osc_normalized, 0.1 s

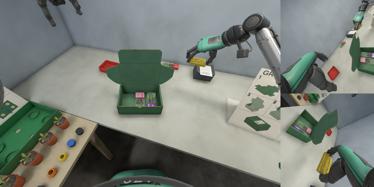R 578 -319 250, 30 -12 -95, 38 92 0, 71, tips 15 7 124, 24 94 127, 6 92 125, -10 43 56, -22 42 51. L 601 240 439, 8 -12 -99, -70 70 -14, 89, tips 15 4 124, 24 -99 126, 6 -101 125, -10 -40 66, -21 -39 60. Base. Head -3 46. Camera 110 -4 575, 64 -4 -77, -5 -100 0

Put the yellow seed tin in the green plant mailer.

[-0.137, 0.032, -0.061, -0.002, -0.001, -0.030, -0.17, 0.000, 0.000, 0.000, 0.000, 0.000, 0.000, 0.000, 0.000, 0.000, 0.000, 0.000, 0.000, 0.000, 0.000, 0.000, -0.001, -0.014, -0.077, -0.041, 0.034, 0.077, -0.45, 0.000, -0.037, 0.004, 0.000, 0.022, 0.004, 0.000, 0.027, 0.000, 0.000, 0.000, 0.000, 0.000, 0.000, 0.000, 0.000, 0.000, 0.000, 0.000, 0.000]
